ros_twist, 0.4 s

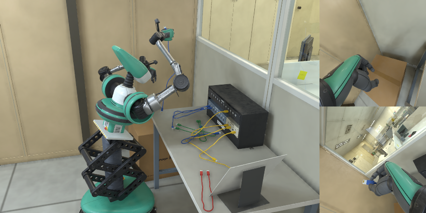R 439 71 1418, 34 94 -1, 94 -34 2, 2, tips 11 34 124, 16 57 126, 6 45 63, -10 43 56, -22 42 51. L 490 345 962, 14 -17 -98, -76 -65 0, 14, tips 15 -27 124, 15 -68 126, 6 -43 74, -10 -40 66, -21 -39 59. Base. Camera -602 -1720 1776, 44 80 -41, 88 -48 0

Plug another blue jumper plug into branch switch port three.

right_twist: {linear: {x: 0.000, y: 0.000, z: 0.000}, angular: {x: 0.00, y: 0.00, z: 0.00}}
right_gripper: {position: 0.000}
right_thumb: {thumb_x: 0.000, thumb_y: 0.000, thumb_z: 0.000}
right_index: {index_x: 0.000, index_y: 0.000, index_z: 0.000}
right_middle: {middle_x: 0.000, middle_y: 0.000, middle_z: 0.000}
right_ring: {ring_x: 0.000, ring_y: 0.000, ring_z: 0.000}
right_little: {little_x: 0.000, little_y: 0.000, little_z: 0.000}
left_twist: {linear: {x: 0.000, y: 0.000, z: 0.000}, angular: {x: 0.00, y: 0.00, z: 0.00}}
left_gripper: {position: 0.014}
left_thumb: {thumb_x: 0.000, thumb_y: 0.000, thumb_z: 0.000}
left_index: {index_x: 0.000, index_y: 0.000, index_z: 0.000}
left_middle: {middle_x: 0.000, middle_y: 0.000, middle_z: 0.000}
left_ring: {ring_x: 0.000, ring_y: 0.000, ring_z: 0.000}
left_little: {little_x: 0.000, little_y: 0.000, little_z: 0.000}
cmd_vel: {linear: {x: 0.000, y: 0.000}, angular: {z: 0.000}}
